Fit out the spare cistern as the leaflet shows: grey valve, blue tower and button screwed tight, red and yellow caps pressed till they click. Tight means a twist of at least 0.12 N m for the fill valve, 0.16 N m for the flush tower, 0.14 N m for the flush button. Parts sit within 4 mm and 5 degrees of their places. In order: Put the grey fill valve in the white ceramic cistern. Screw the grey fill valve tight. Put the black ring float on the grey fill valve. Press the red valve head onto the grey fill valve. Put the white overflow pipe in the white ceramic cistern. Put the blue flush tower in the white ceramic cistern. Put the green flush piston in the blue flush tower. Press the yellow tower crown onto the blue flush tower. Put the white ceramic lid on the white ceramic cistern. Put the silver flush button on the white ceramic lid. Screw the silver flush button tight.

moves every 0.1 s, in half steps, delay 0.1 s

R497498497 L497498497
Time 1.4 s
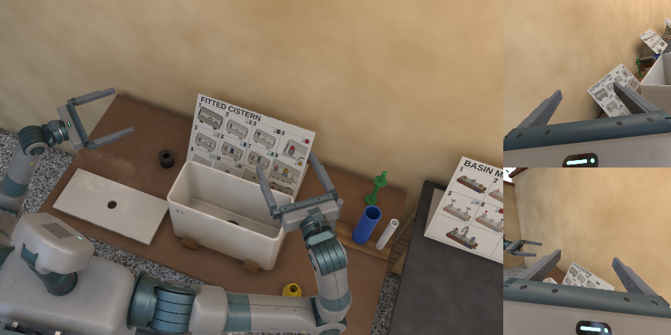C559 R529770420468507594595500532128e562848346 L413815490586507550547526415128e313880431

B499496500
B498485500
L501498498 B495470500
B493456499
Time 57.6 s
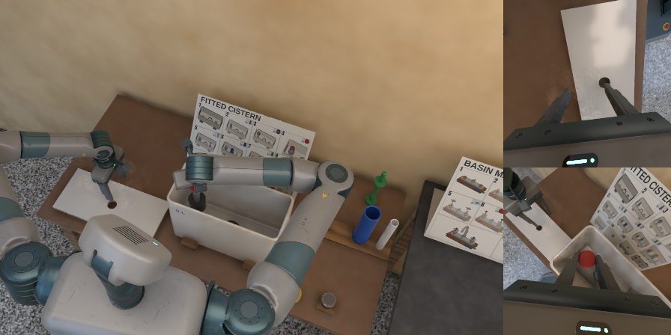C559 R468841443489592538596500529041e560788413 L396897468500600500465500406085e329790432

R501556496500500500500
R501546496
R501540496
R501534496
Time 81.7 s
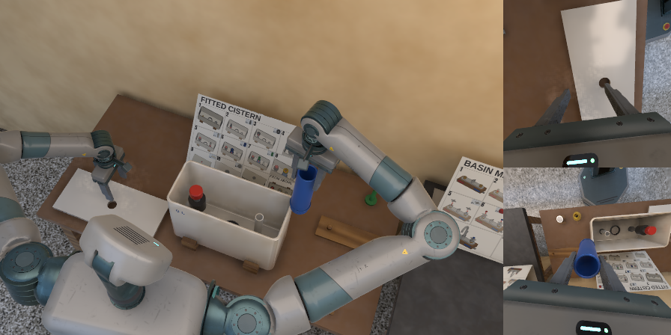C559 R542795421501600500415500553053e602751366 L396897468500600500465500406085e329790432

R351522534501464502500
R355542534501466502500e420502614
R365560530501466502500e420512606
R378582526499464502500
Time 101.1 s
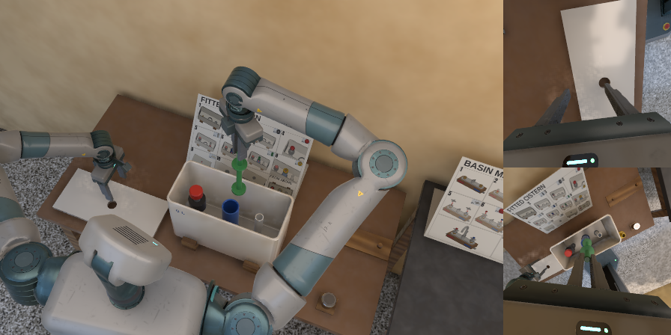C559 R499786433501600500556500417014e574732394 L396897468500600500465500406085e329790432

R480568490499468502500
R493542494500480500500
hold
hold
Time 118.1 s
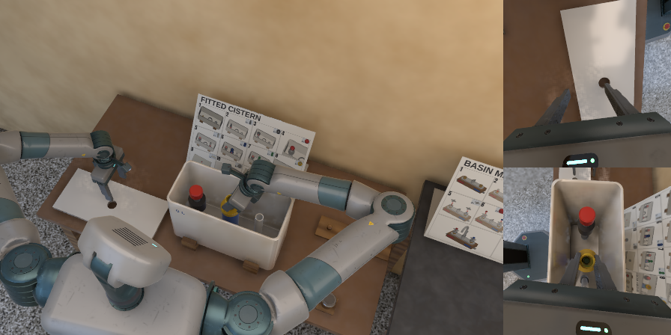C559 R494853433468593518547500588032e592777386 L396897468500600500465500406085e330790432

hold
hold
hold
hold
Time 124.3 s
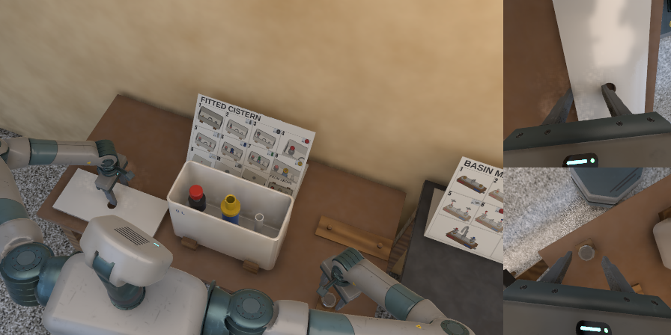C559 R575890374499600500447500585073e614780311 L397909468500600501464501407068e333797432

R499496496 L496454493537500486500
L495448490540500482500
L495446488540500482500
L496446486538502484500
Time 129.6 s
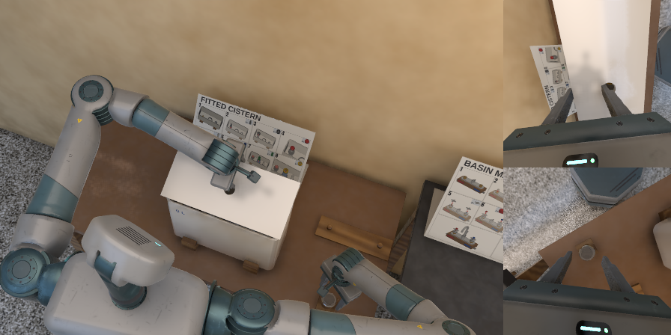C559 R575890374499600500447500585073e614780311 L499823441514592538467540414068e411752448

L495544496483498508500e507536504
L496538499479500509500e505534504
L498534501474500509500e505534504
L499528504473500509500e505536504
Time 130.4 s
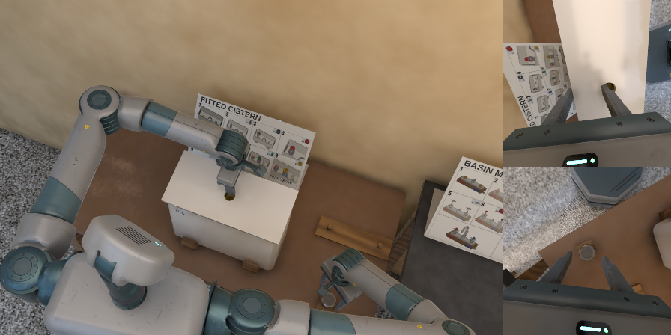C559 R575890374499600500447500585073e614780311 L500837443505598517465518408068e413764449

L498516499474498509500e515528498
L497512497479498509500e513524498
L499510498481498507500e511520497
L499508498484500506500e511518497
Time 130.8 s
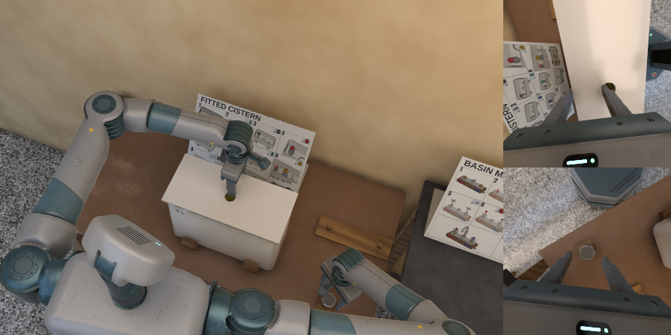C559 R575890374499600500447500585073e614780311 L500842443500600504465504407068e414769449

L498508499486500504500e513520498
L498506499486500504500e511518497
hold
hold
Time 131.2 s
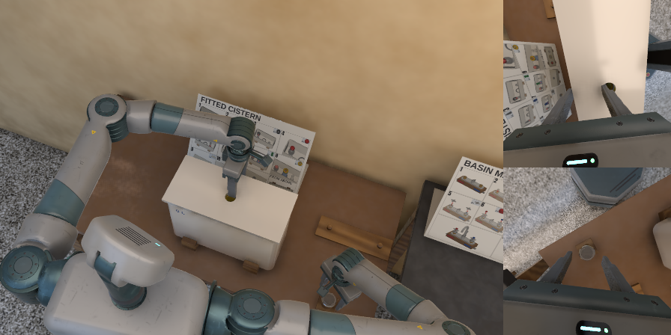C559 R575890374499600500447500585073e614780311 L500844443498600499465499407068e416771449

hold
hold
hold
L497506497496500501515
R498502499 L496498499498500501500
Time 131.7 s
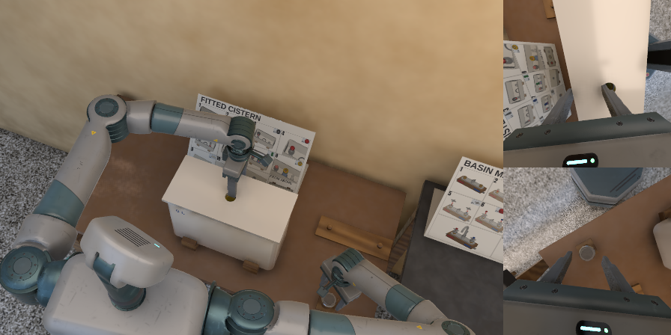C559 R575890374499600500447500585073e614780311 L500844443498600499465498407068e416771449

R498522499 L492478500498498499500
R498544499 L485456500503494497500
R498558499 L463444506510484488500
R498560499 L440446514516476482500
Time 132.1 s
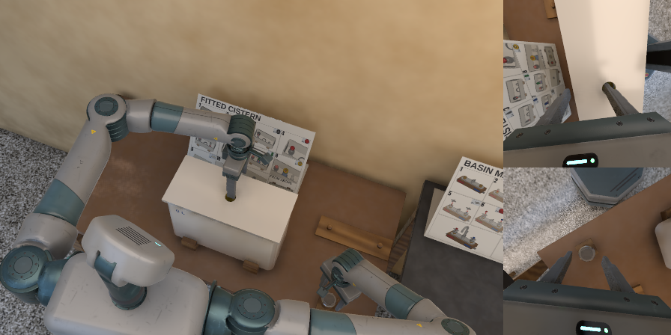C559 R575893374499600500447500585073e614781313 L500842444499600498465498406083e415770449

R496542499 L419452521519468476500
R496522499501500498473 L408456524520466474500
R496508499 L404460524522464473500
L401462526522464473500e363480500
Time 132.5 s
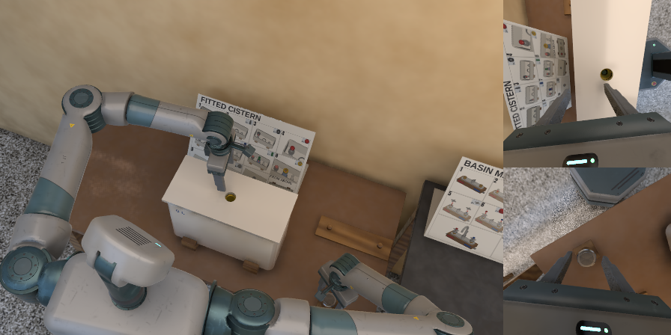C559 R575901374499600500447500585062e614784317 L490834447509599509480510403083e399765451

R501502498502500501497 L399466527522464473500
L394472528522462475500
L386478528516460480500
R501500498500500500490 L375484529511458484500
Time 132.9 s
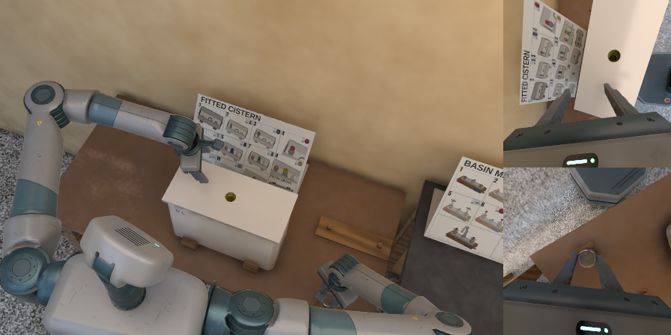C559 R575901374499600500447500585047e614784317 L474829451520595524502524403083e377763451

R499500498501500498490 L365494530503456490500e373506470
L359506528500454494500e371510465
L355520527497452495500e379516459
L375526523497458497500
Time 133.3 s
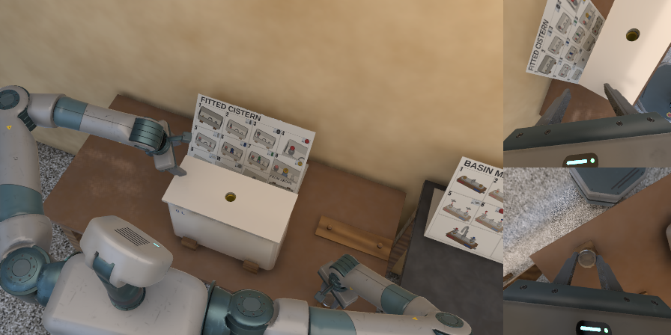C559 R575901374500600500447500585046e614784316 L455827456520592532526527407083e357764446

L416520516497472497500
hold
L485504500
hold
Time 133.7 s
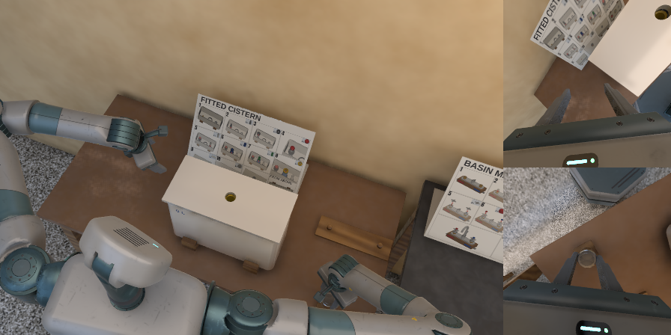C559 R575901374500600501447500585046e614784316 L439831459517592534543525413083e343767441

hold
hold
R498498499
hold
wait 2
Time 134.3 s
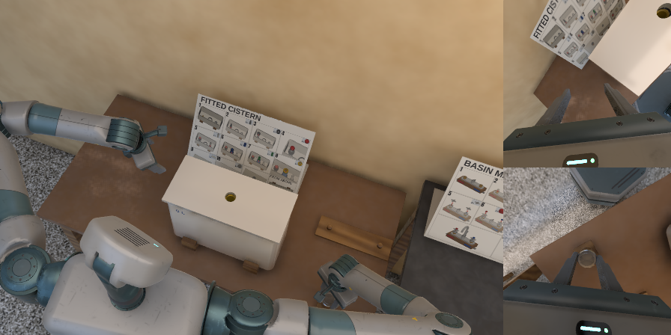C559 R575901374500600500447500585046e614784316 L439831459516593534543525413083e343767441

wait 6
R498472499 L479510502501492498500
R496444499500498500500 L459522507501484498500
R488404505500486500500 L430542513499474496500
R478378512500474500500 L410554518499466496500
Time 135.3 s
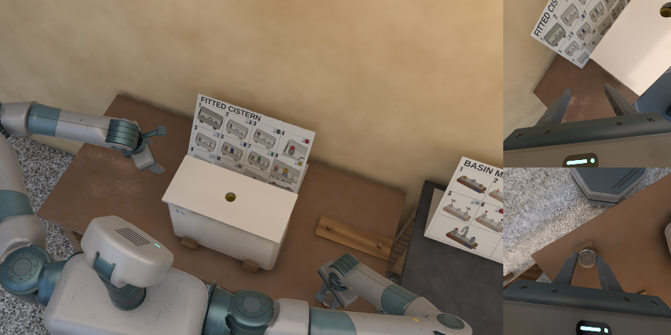C559 R575899374500600500447500585046e614783315 L437832459515593535546524414083e342768440

R470362518500462500500 L396564520499460496500
R464356523500456500500e499482489 L395562520499460496500e428538454
R462354524500454500500e500480500 L410554518499466496500
R459354526500452500500 L430542511499474496500
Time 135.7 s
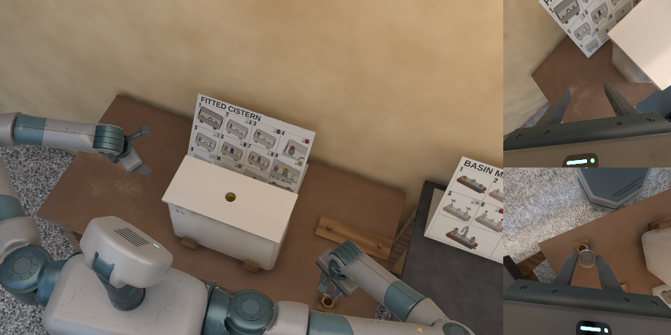C559 R571879377500600501434499575046e614779310 L423841462511592537562523425083e331774434

R459354526500452500500 L457524506501482498500
R457356527498452499500
R453358532498452499500
R448362537498452499500
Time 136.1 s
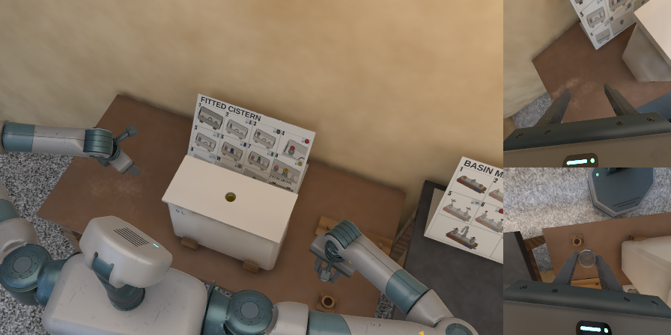C559 R565857381500600501417499556046e614776311 L414847464508592537571521432083e325777430

R437368545498452499500e503474601 L498500499e501500502
R427374550500452500500e497466620 Le500504500
R417384557500452500500e489460642
R407396565498452499500e482456657
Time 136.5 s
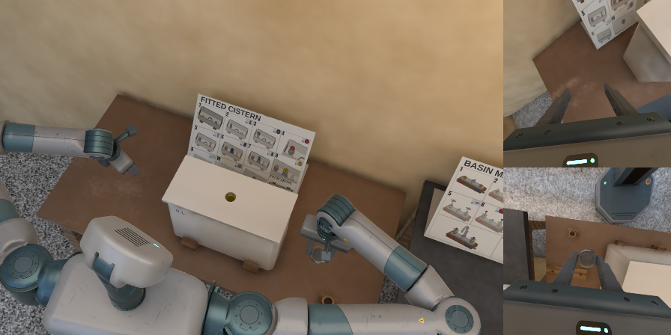C559 R557836387500600501406500534046e614773325 L414847464507592538571522433083e325777430

R398414573498452501500e469454668
R390428579500452500500
R385446584500452500500
R380462584500452500500
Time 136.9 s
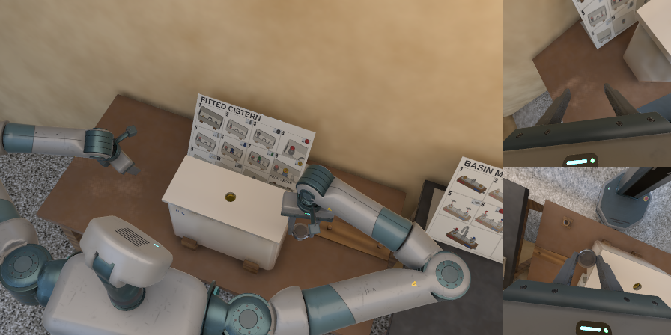C559 R542822398500600500400500508046e610766349 L414847464507592538571522433083e325778430

R378478586500452500500
R375490587501454502500e415482653
R375498587501454502500
R375504587501454502500
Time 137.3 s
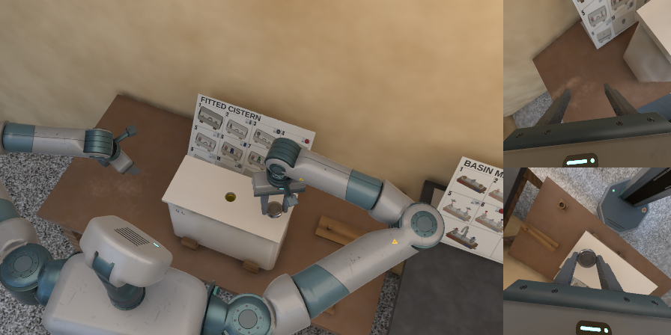C559 R523817412500600499402500483046e599762376 L414847464507592538571522433083e325778430

R378510586502454501500
R385516584502456501500
R406522569502462501500
R430528549502470501500
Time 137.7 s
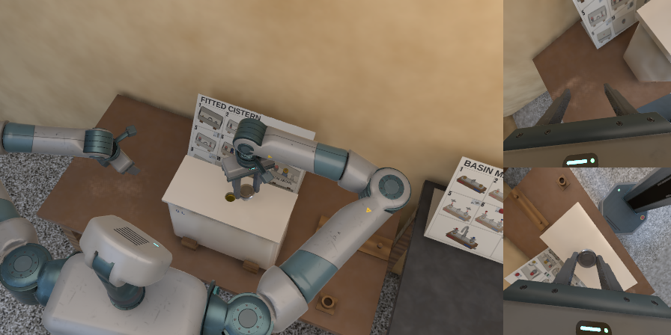C559 R504819425500600499409500459046e583762396 L414847464507592538571522433083e324777430

R461522528
R482514512
hold
hold
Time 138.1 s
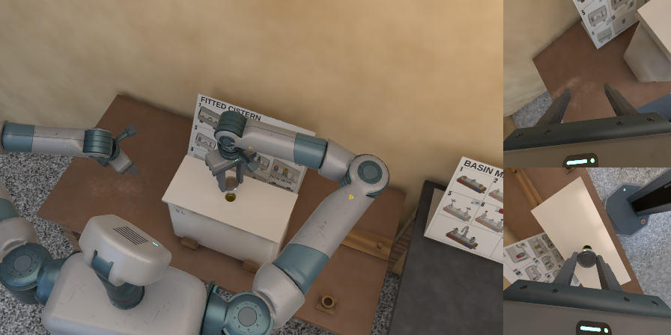C559 R495822432500600499415500448046e575764404 L413847464507592538571522433083e324777430

hold
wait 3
R503498497 L503498497
R504498495
hold
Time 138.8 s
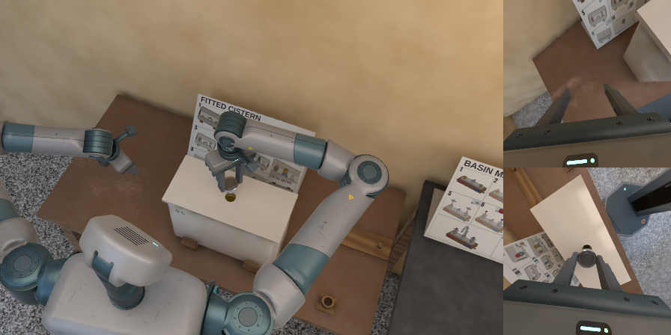C559 R495823432500600500415500448046e575765404 L414847464507592538571522433083e324777430

hold
hold
R501498498500498500500
hold
R501502498
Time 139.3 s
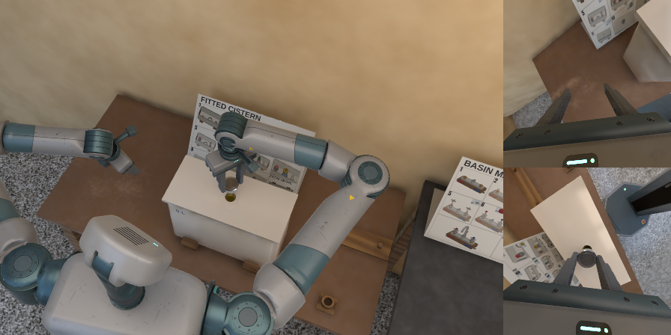C559 R495823432500600500415500447046e575765404 L414847464507592538571522433083e325778430

R501518498e504510499
R501536498e502518501
R501548498502500501500
R501550498
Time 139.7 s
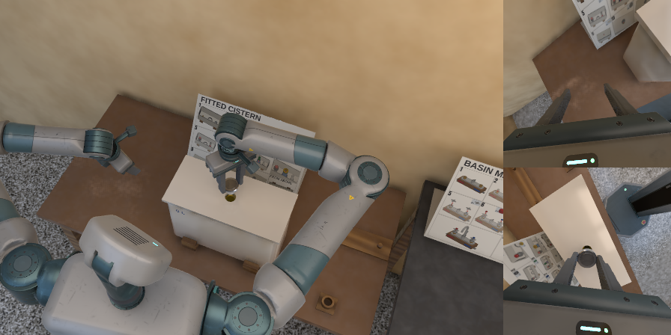C559 R495825432500600500415500447046e575765404 L414847464508592538571522433083e325777430

R501544496
R501538496
R501532496
R501532498500500500510
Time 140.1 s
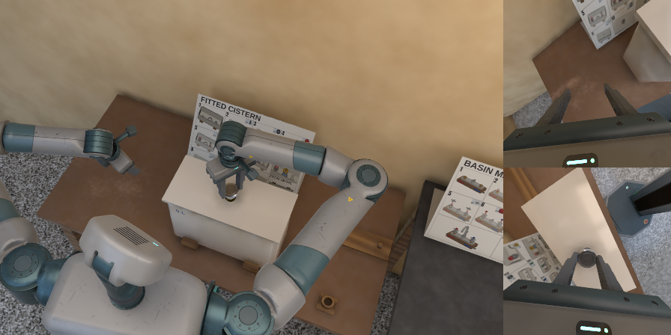C559 R496832432500600500415500447046e576770404 L414847464507592538571522433083e325777430

R501530498
R501528498
R501520498
hold
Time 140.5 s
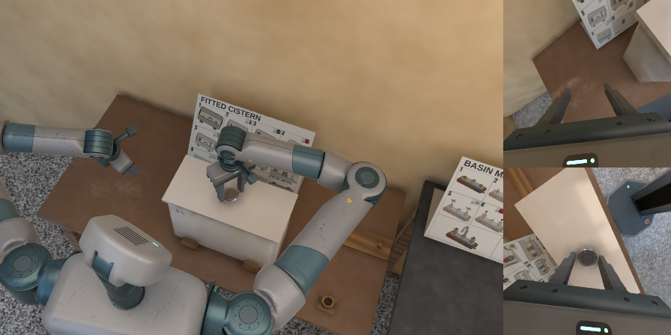C559 R496837432500600500415500447056e576773404 L414847464508592538571522433083e325777430

R501502498500500500490
hold
hold
hold
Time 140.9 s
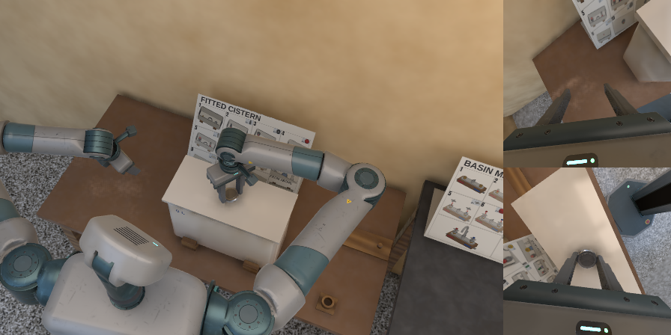C559 R496839432500600500415500447047e576774404 L414847464507592538571522433083e325777430

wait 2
R501498498502546501500
R501498498500590500500
R501498498500628500500e499498502
R501498498500642500500
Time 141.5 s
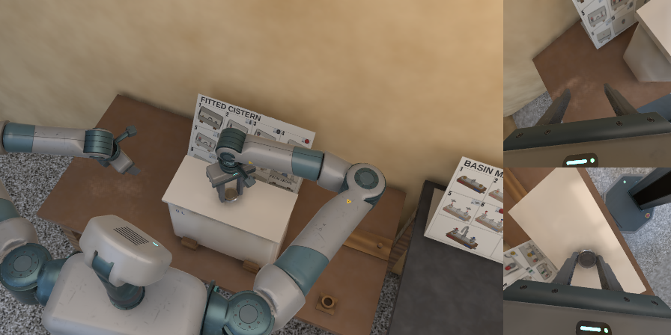C559 R495839432500600500408500462047e576774404 L414847464507592538571522433083e325777430

R501498498500648500500
R501498498500648500500
R501498498500650500500e497498503
R501498498500650500500
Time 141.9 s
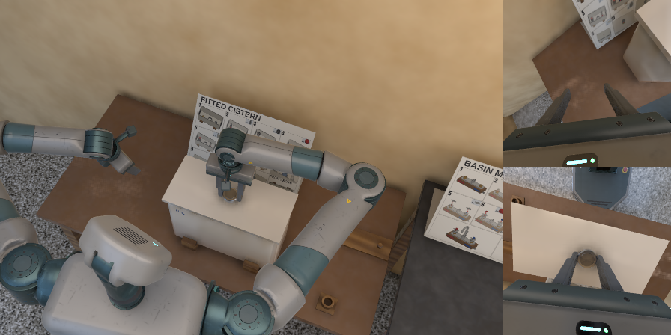C559 R495839432500600500407500537047e576774404 L414847464507592538571522433083e325777430

R501498498500650500500
R501498498500650500500e496494501
R501498498500650500500
R501498498500650500500
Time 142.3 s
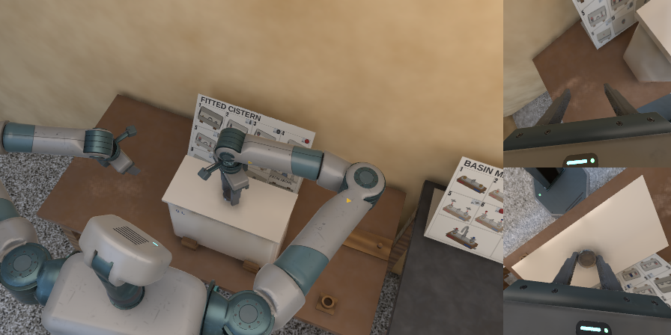C559 R495839432500600500462500593047e575774404 L414847464507592538571522433083e325777430

R501498498500650500500
R501498498500650500500
R501498498500650500500
R501498498500648500500e498496501
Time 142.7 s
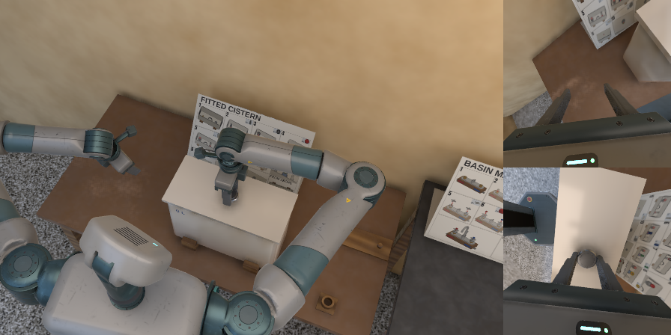C559 R495839432500600500540500592047e575773404 L414847464508592538571522433083e325778430

R501498498500648500500
R501498498500650500500
R501498498500650500500
R501498498500650500500e502496499
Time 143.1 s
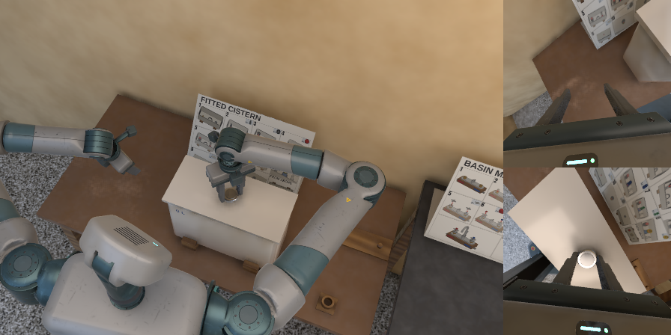C559 R495839432500600500594500535047e575773404 L414847464507592538571522433083e325777430

R501498498500650500500
R501498498500650500500
R501498498500650500500
R501498498500650500500
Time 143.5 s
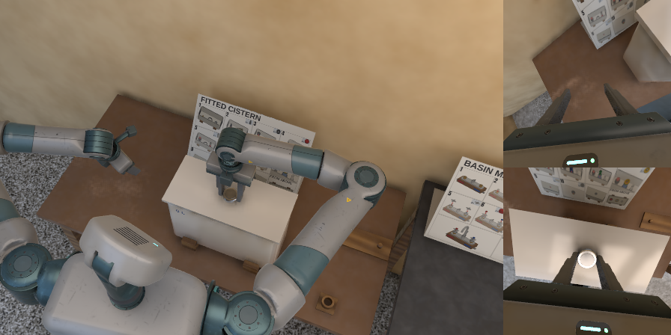C559 R495839432500600500590500457047e576772404 L414847464507592538571522433083e325778430

R501498496500650500500e502496499
R501498496500634500500
R501498498500560500500
R501498498500472500511
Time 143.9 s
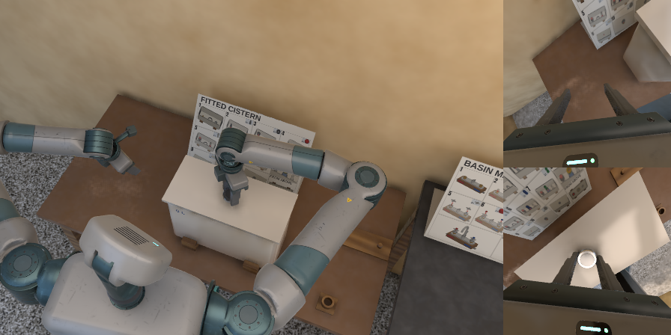C559 R496839432500600500533500406047e576772403 L414847464507592538571522433083e325777430

R501498498500400500500
R499498498500366500500
R499498496500352500500e497502503 Le501502502
R499498496500350500500
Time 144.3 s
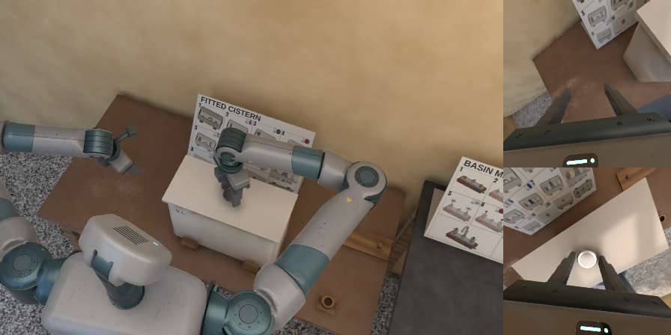C559 R496839432500600500557500418058e576772404 L414847464507592538571522433083e325777430

R501498498500348500500
R501498498500348500500 L501496498
R501498498500348500500e502502501
R501500496500348500500
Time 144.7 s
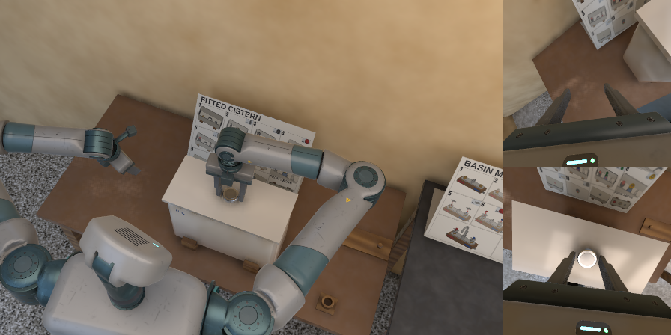C559 R495839432500600499599500485058e575773404 L414847464508592538571522433083e325777430

R501498496500348500500
R501500498500348500500
R501498498499348502500e500504500
R501500498499348502500
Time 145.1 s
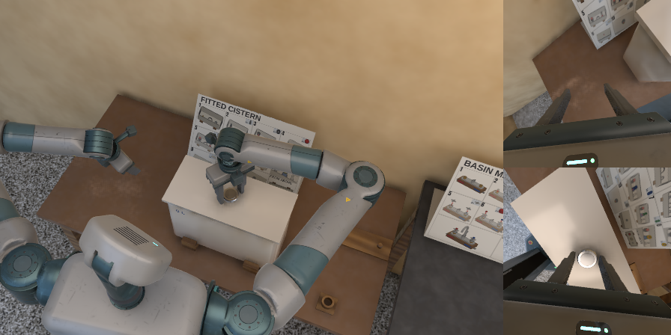C559 R495839432501600499579500562058e575773404 L414847464507592538571522433083e325777430

R501498498499348502500
R501500498502348501500
R501498498502348501500e502500501
R501498498502348501500
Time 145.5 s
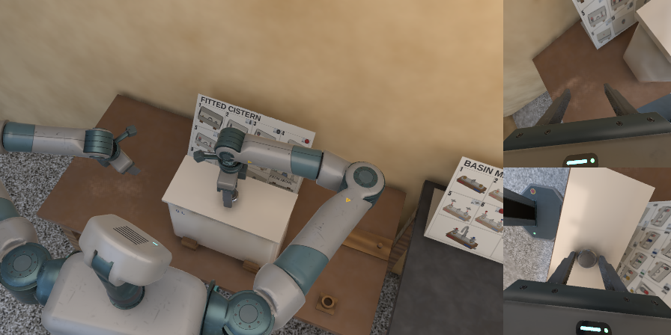C559 R495839432500600500509500600058e575774404 L414847464507592538571522433083e325777430

R501498498500348500500
R501498498500348500500
R501498498500348500500
R501498498500348500500e502502501
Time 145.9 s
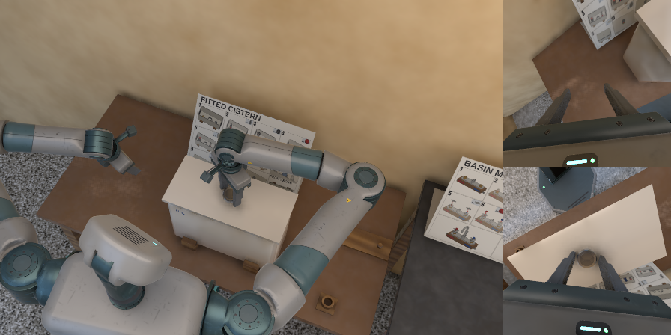C559 R495839432500600500434500575058e575774404 L414847464508592538571522433083e325777430

R501498496500348500500
R501498496500348500500
R501498496500348500500
R501498498500348500500e499500502
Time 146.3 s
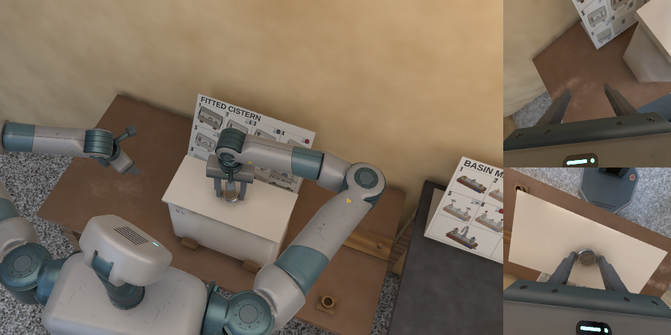C559 R495839432500600500400500503058e576774404 L414847464508592538571522433083e325777430

R501498498502348501500
R501498498502356501500
R501498498502394501500
R501500498500438500500
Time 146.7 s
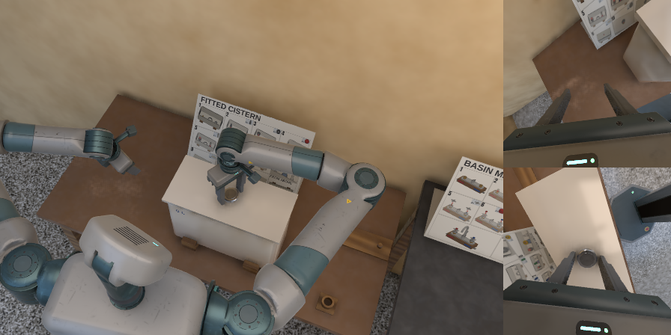C559 R495839432500600500429500430058e576774404 L414847464508592538571522433083e325777430

hold
hold
hold
hold
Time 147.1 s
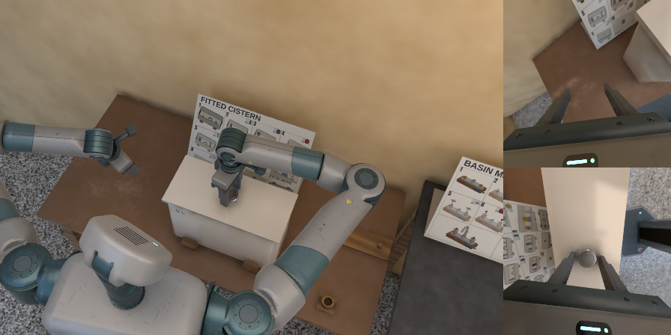C559 R495839432499600500450500413058e576775404 L414847464507592538571522433083e325777430

R501496496500546500488
R501496496500590500500e502496501
R501496496501630498500
R501496498501644498500
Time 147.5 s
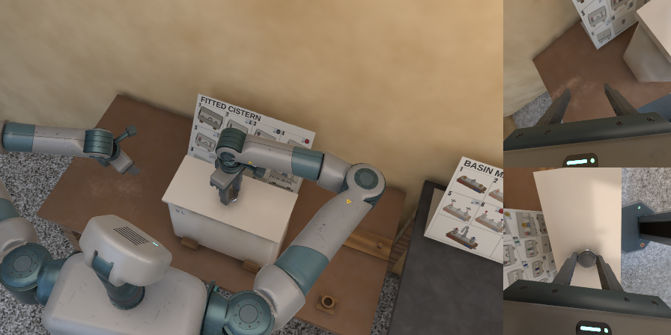C559 R495839432500600500436500423047e576775404 L414847464507592538571522433083e325777430

R501498498500650500500
R501498498500652500500e499498502
R501498498502652501500
R501498498500652500500
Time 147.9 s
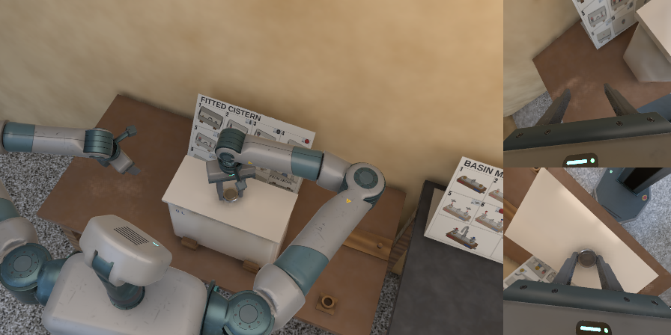C559 R495839432500600500400500490047e576774404 L414847464508592538571522433083e325777430

R501498496500652500500
R501498496500652500500e499500502
R501498496500652500500
R501498498500652500500
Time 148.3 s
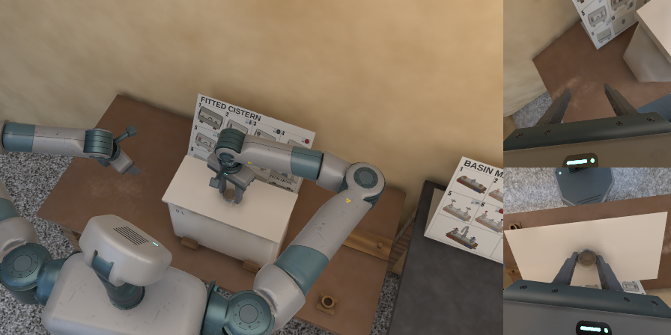C559 R496839432501600500425500566047e575774404 L414847464507592538571522433083e325777430

R501498498500652500500e499498502
R501498498500652500500
R501498498502652501500
R501498498502652501500
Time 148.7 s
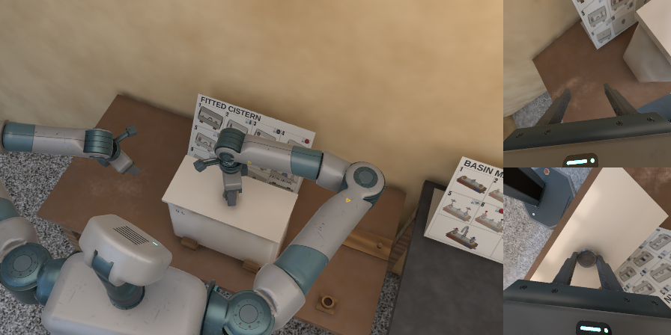C559 R496839432501600500496500600047e575773404 L414847464507592538571522433083e325777430

R501498498500652500500
R501498498500652500500
R501498498500652500500
R501498498501652498500
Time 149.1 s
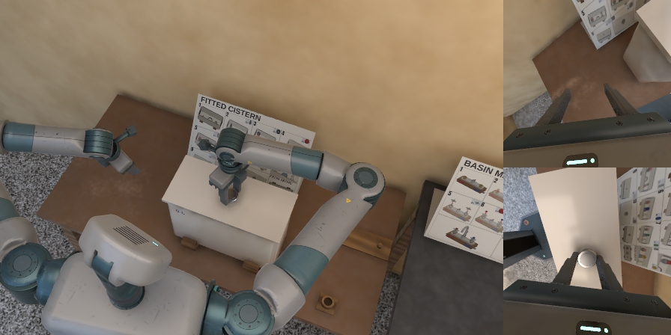C559 R496839432500600499570500571047e575774404 L414847464507592538571522433083e325777430

R501498498500652500500
R501498498500652500500
R501498498502652501500e500482500 Le501502502
R501498498501652498500
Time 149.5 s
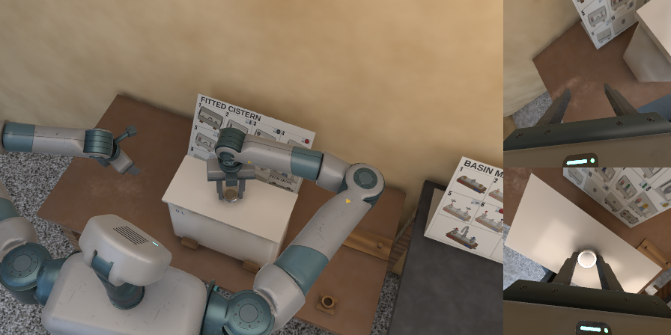C559 R495839432500600499600500498047e575775404 L414847464508592538571522433083e325777430

R501498498501652498500
R501498498500652500500
R501498498500652500500
R501498498500638500500
